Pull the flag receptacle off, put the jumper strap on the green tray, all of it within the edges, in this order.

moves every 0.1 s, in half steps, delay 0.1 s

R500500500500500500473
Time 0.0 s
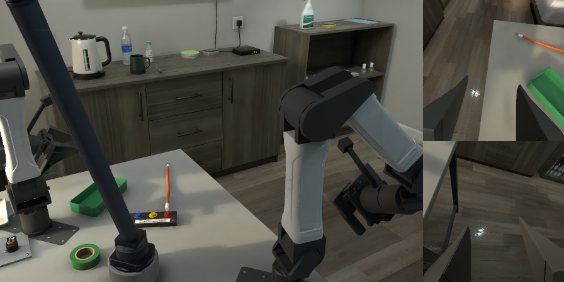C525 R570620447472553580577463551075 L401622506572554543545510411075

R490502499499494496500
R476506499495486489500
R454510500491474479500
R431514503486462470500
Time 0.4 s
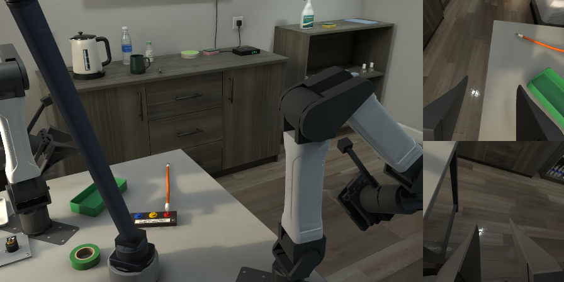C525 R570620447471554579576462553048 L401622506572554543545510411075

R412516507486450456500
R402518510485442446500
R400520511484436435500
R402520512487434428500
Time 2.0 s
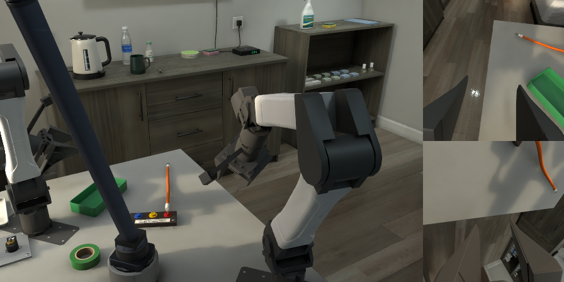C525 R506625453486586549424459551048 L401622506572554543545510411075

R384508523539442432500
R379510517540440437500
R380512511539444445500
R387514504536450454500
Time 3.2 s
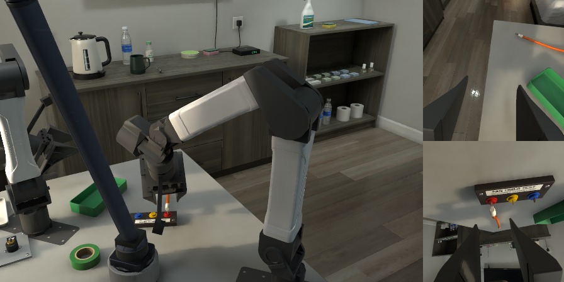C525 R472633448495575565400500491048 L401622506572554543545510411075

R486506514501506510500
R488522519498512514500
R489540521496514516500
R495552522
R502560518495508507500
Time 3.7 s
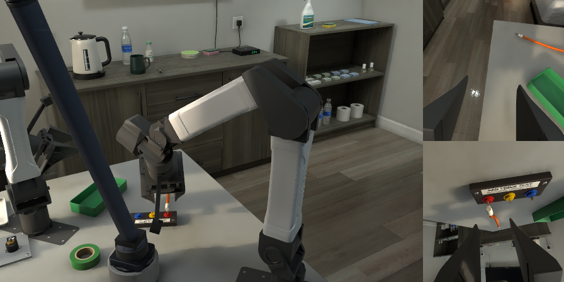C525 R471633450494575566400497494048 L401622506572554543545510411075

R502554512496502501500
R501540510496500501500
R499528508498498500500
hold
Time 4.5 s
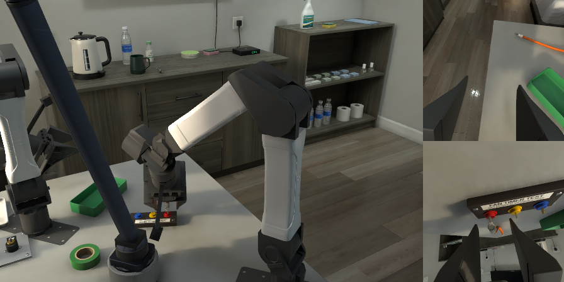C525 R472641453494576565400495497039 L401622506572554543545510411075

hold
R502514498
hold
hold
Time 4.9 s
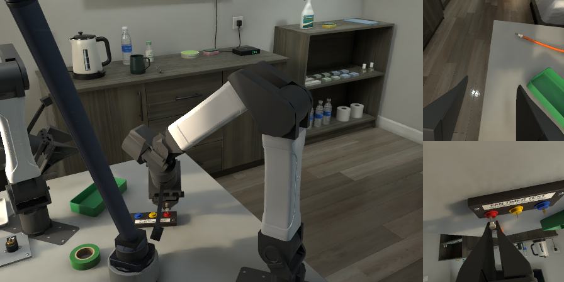C525 R472641453495576565400496497009 L401622506572554543545510411075

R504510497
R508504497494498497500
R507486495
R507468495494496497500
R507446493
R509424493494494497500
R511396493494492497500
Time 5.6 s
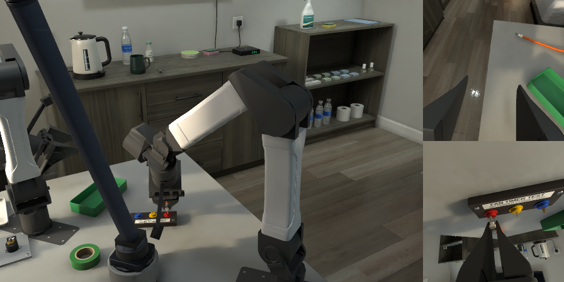C525 R472640453494577563400495497009 L401622506572554543545510411075

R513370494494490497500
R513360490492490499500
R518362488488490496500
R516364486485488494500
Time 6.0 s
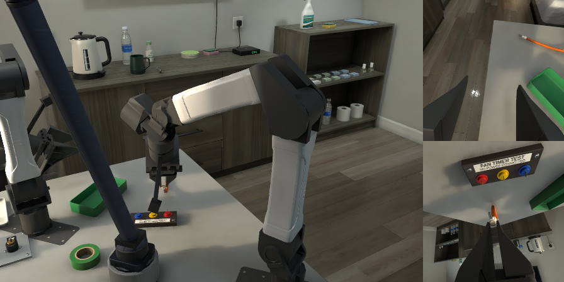C525 R471622454490577563400492494010 L401622506572554543545510411075

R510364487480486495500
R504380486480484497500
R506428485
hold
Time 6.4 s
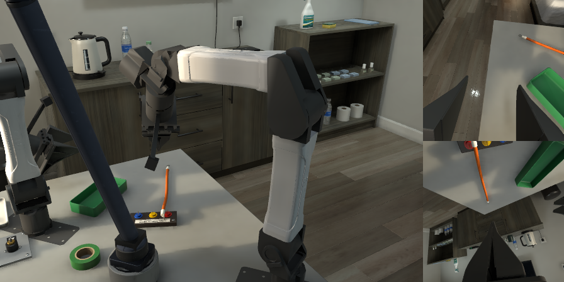C525 R469599456484577562401487490000 L401622506572554543545510411075

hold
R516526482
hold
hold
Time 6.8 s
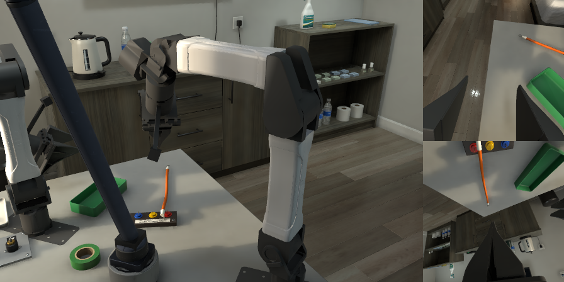C525 R470598453485581557401491487000 L401622506572554543545510411075

hold
R498502500500500500536
R494506503503504504500
R487518504507506507500
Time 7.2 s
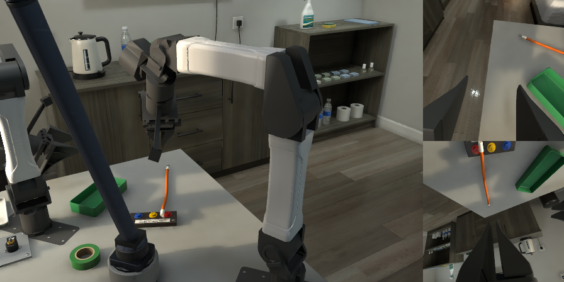C525 R470598453485581556401491487019 L401622506572554543545510411075

R484546502509510507500
R484576498509512507500
R481604493505512505500
R481622493504512502500
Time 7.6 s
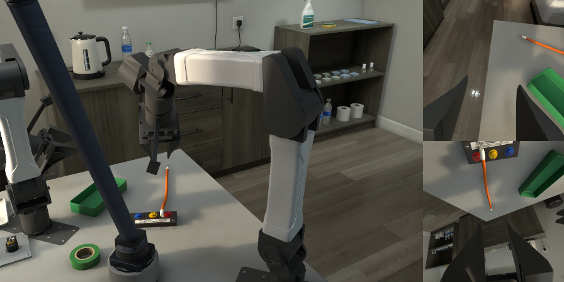C525 R470607452487581557401492490036 L401622506572554543545510411075

R481626493504512501500
R481626493502510498500
R485612490501508496500
R491586489501506496500
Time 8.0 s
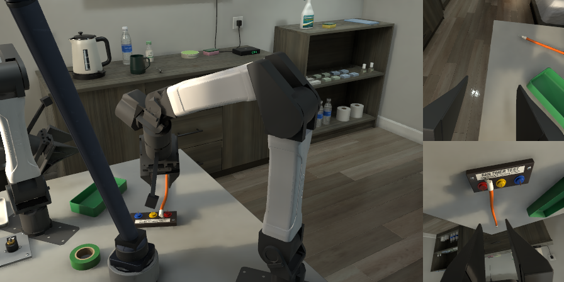C525 R469626449492583555400496493036 L401622506572554543545510411075

R493550495
R492522501504504502500
hold
hold
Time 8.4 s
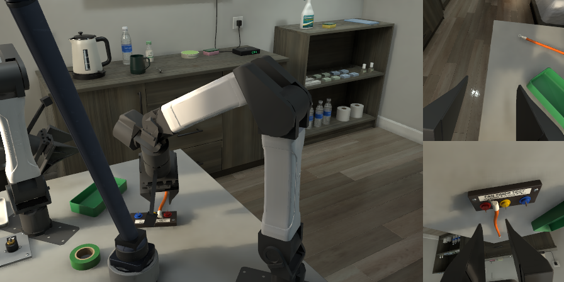C525 R469633447494584555400497494036 L401622506572554543545510411075

hold
R498510502
hold
hold
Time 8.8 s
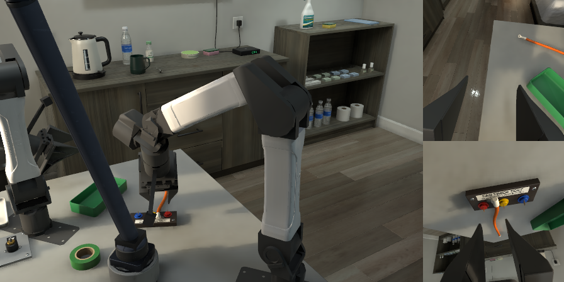C525 R469633447494583555400496495036 L401622506572554543545510411075

hold
hold
hold
hold
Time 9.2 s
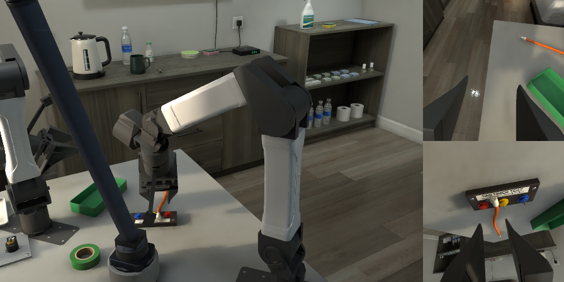C525 R469633447494583555400496495036 L401622506572554543545510411075

hold
R498512502496504499500
R497514506488508500500
R494522517480514499500
R486528528474520501500
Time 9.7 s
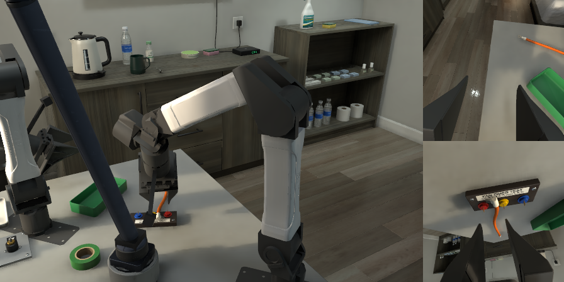C525 R469633448495584555400496496036 L401622506572554543545510411075

R481528540473522503500
R481532540475522503500
R484538530481516504500
R489542523
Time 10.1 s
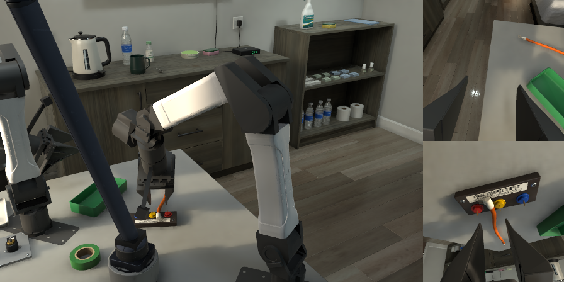C525 R467637454499588547400496505036 L401622506572554543545510411075

R494546513
R495544511496502501500
R495538511
R499534506498500502500
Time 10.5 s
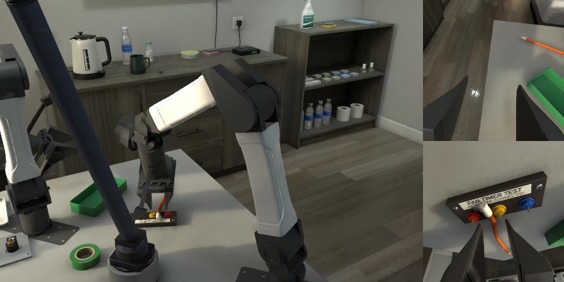C525 R466643456501591542400497509036 L401622506572554543545510411075

hold
hold
hold
R504518499496500498464
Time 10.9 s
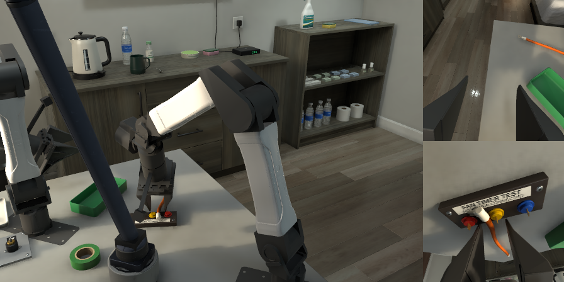C525 R466645457500591542401496509036 L401622506572554543545510411075

hold
hold
hold
hold
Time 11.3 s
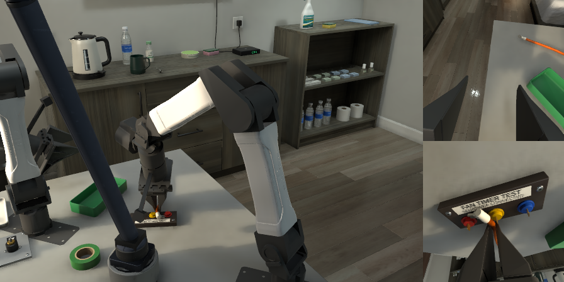C525 R466645457500591542401496509007 L401622506572554543545510411075

hold
hold
hold
hold
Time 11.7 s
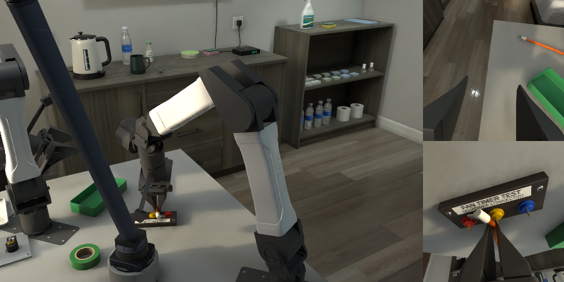C525 R466645457500591542401496509007 L401622506572554543545510411075

hold
R506508497
R511498495494498497500
R511478493494496497500
R513456492494492497500
R511434489492490499500
R505410491494488503500
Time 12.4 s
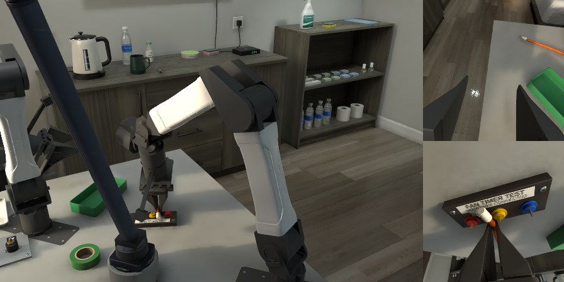C525 R467644456501591541400498508007 L401622506572554543545510411075

R503388492493486507500
R505374495493484509500
R507360493491482511500
R507350491489480511500
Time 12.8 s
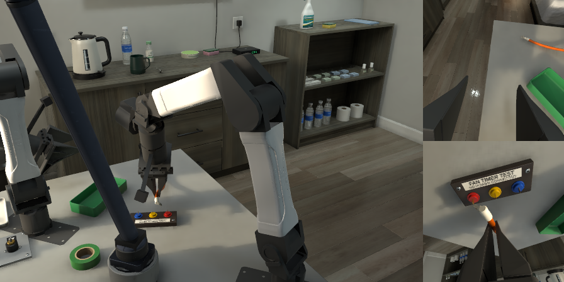C525 R466631456496592539400495503007 L401622506572554543545510411075

R504348486486476512500
R497354479482472514500
R487366474480466518500
R480382467477462521500
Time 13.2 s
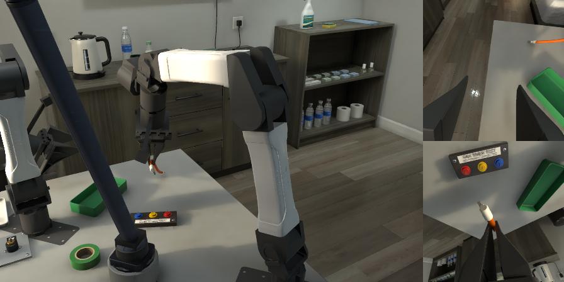C525 R464609458485592536401486494007 L401622506572554543545510411075

R467404461475458523500
R456426454474454527500
R444440448474450529500
R435446443475446535500
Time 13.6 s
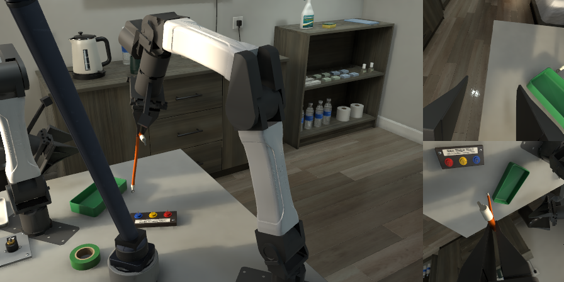C525 R458592456466590527407471479007 L401622506572554543545510411075

R425450440479444540500
R419458439482444542500
R421474439485448538500
R425486444485452536500
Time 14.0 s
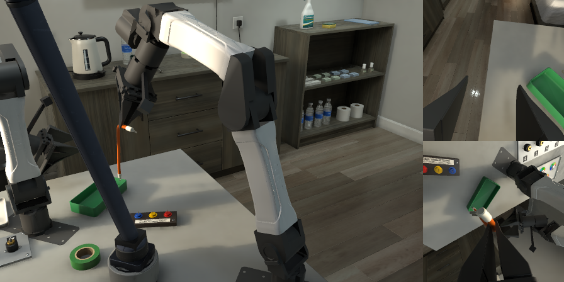C525 R449585449448585510419455462007 L401622506572554543545510411075

R429494453488460531500
R442500464490466527500
R455510474491476519500
R466516484493482511500
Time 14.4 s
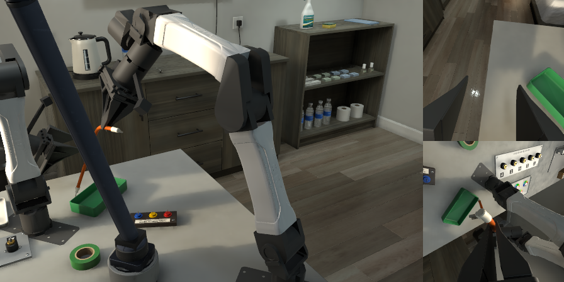C525 R442582442437577496433443452007 L401622506572554543545510411075

hold
hold
hold
hold
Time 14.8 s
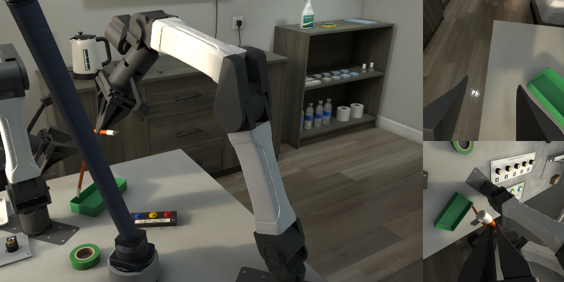C525 R440584440435576491436440451007 L401622506572554543545510411075

R486506498499494504500
hold
hold
hold
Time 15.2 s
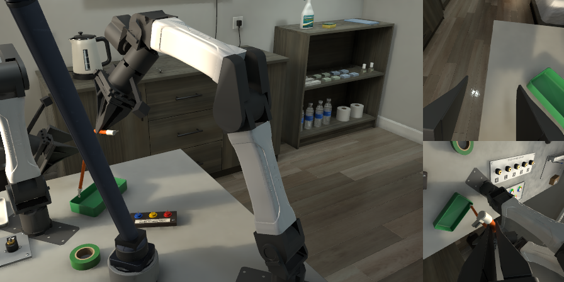C525 R440584440435576491437440451007 L401622506572554543545510411075

hold
hold
hold
hold
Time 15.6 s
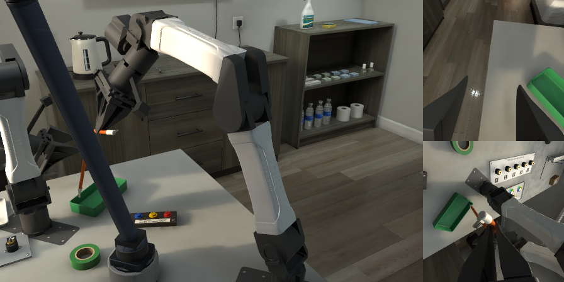C525 R440584440435575491437440451007 L401622506572554543545510411075

hold
hold
hold
hold
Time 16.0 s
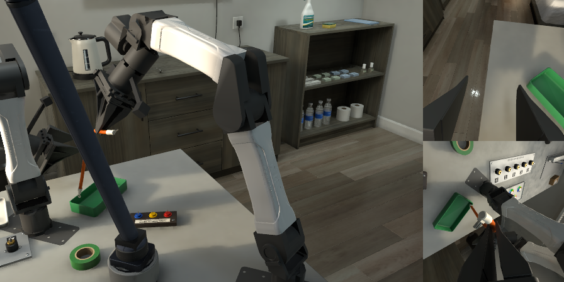C525 R440584440435575491437440451007 L401622506572554543545510411075

hold
hold
R490504501498496502500
R494504503494496501500
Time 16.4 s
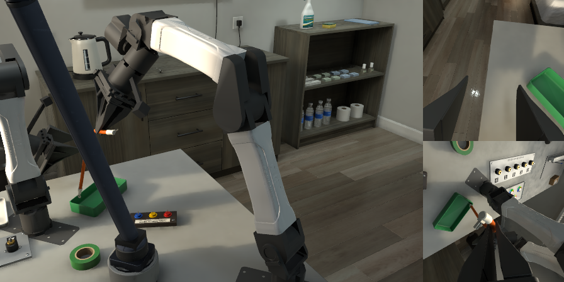C525 R440584440435575491437440451007 L401622506572554543545510411075

R493508509490498499500
R492512515486500496500
R486526518481504493500
R483540526477510489500
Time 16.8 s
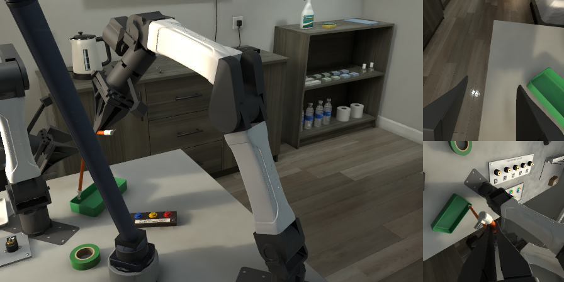C525 R439584441435576489437439452007 L401622506572554543545510411075

R479554542477518487500
R476560559479528487500
R475560585485540488500
R474560608489550489500
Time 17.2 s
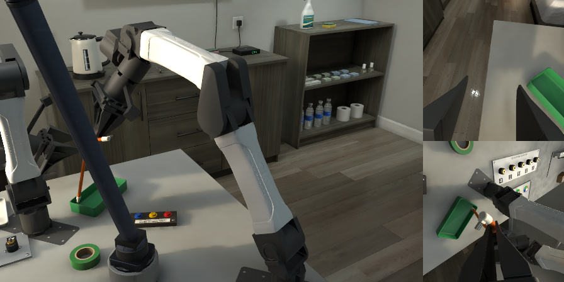C525 R436592447439578486430439462007 L401622506572554543545510411075

R475568618491560489500
R477580618488568486500
R481600602484574480500
R483620587479578475500
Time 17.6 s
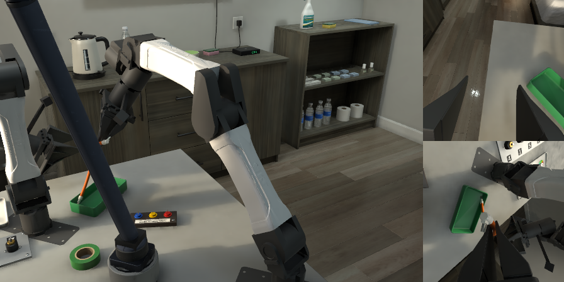C525 R433600460442581496420442484007 L401622506572554543545510411075

R479636570481580473500
R476640559487580472500
R473626541498580471500
R467604522510578473500
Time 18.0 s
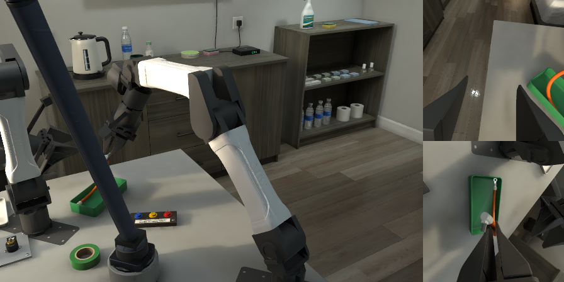C525 R432617468454588505413453517007 L401622506572554543545510411075

R462586495517572474500
R467572478524564473500
R478560485528556469500
R489548507532550468500
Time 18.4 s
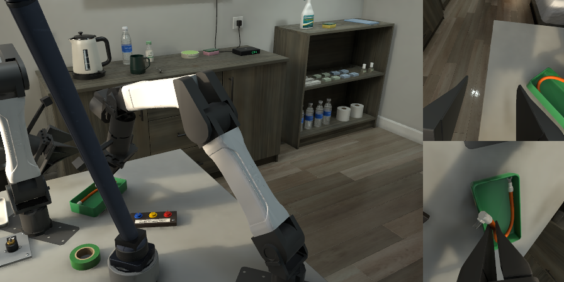C525 R429633464473595519414468540007 L401622506572554543545510411075

R500544534535542466500
R510556546531536464500
R514564548525530463500
R517560539520524466500
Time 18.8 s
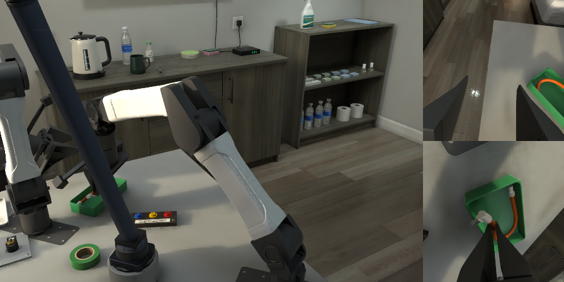C525 R426638465490593536418472550007 L401622506572554543545510411075

R513546528515518474500
R504530515512512481500
hold
hold
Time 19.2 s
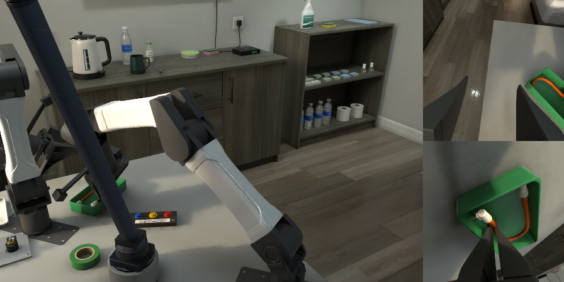C525 R428644469504591542419478554007 L401622506572554543545510411075

hold
R499512504
hold
hold
R498512504502502498515
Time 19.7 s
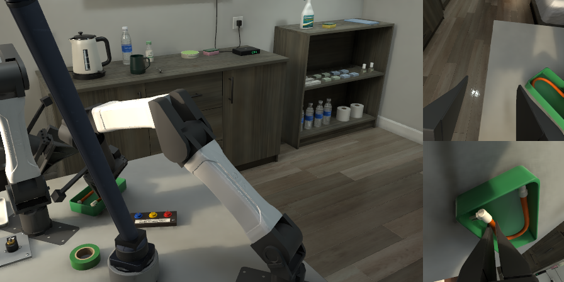C525 R428644469505590543419478555007 L401622506572554543545510411075

R498512502
R496508498
R495506489
R493498479500504498500
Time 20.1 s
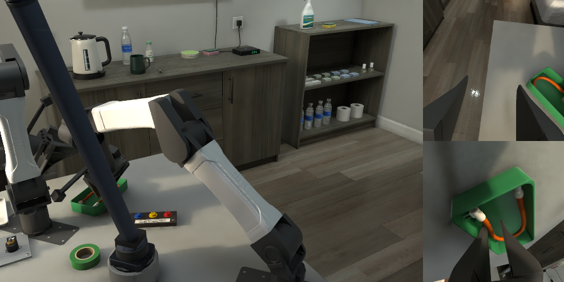C525 R427644469505590544419478555022 L401622506572554543545510411075

R488488466
R485476458502502498500
R484462452
R488444456504498501500
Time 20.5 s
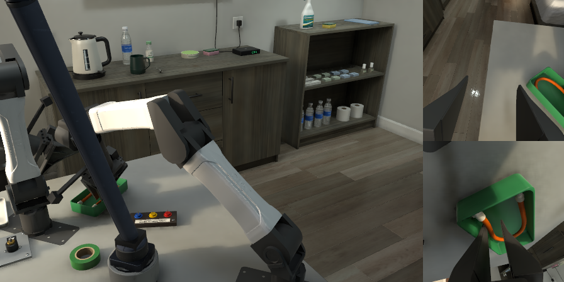C525 R427643466506590543420479555022 L401622506572554543545510411075

R493428463506494503500
R501416474512484502500
R508408485516472498540
R517408490523456493540
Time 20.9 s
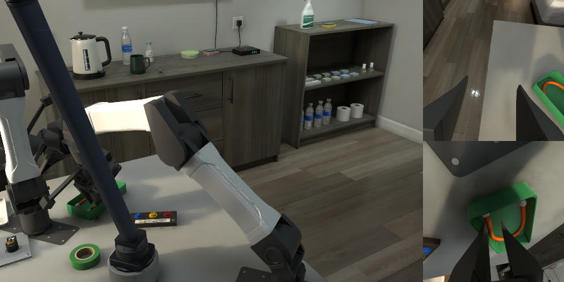C525 R425640460506590543418480553022 L401622506572554543545510411075

R525422493526444485540
R529434494527438481522
R527440495529436480500
R526438499529436480500
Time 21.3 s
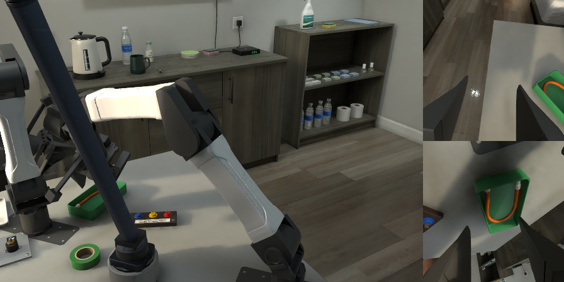C525 R429630458501586551408480535074 L401622506572554543545510411075

R528432502531436480500
R528430502531436482500
R528430502531436482500
R528434500529438481500
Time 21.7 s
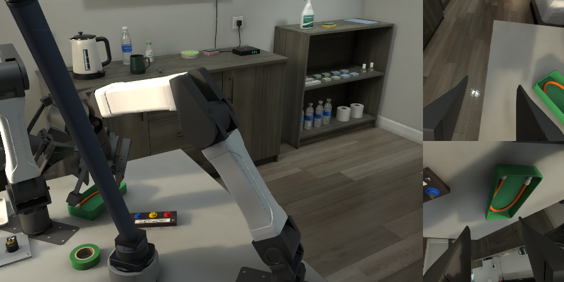C525 R434624456494581558401488507074 L401622506572554543545510411075

R525440495526442483500
R521450495522454487500
R515460492515466492500
R509472495
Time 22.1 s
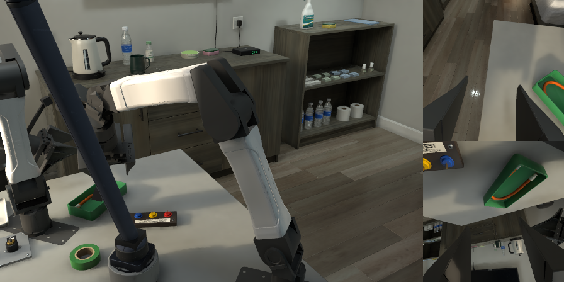C525 R439617455485576563402497481074 L401622506572554543545510411075

hold
R500486498
hold
hold
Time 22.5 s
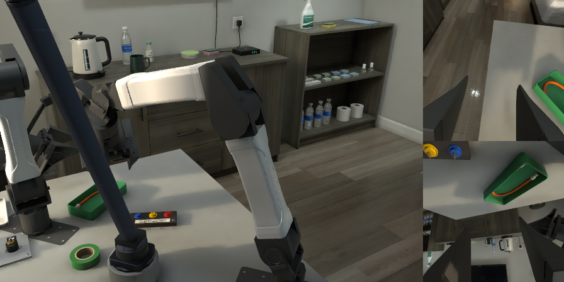C525 R441615455482574565404501473074 L401622506572554543545510411075

hold
hold
hold
hold
